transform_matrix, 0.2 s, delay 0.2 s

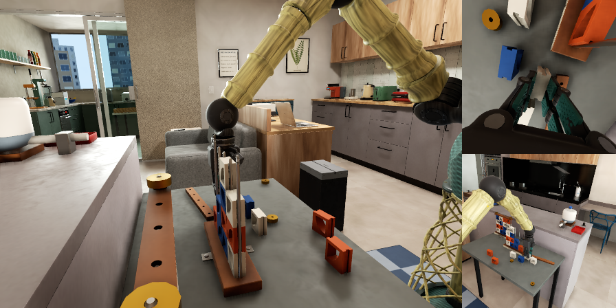R 775 -474 54, 0 0 -100, 94 -35 0, 22. Base. Camera 1145 106 350, -55 -80 -24, -82 57 -3
matrix: 0.350 0.937 -0.001 0.775 0.937 -0.350 0.000 -0.474 0.000 -0.001 -1.000 0.054; gripper: 0.022
base: 0.000 0.000 0.000

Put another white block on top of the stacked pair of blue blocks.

matrix: 0.350 0.937 0.000 0.774 0.937 -0.350 0.000 -0.462 0.000 0.000 -1.000 0.130; gripper: 0.013
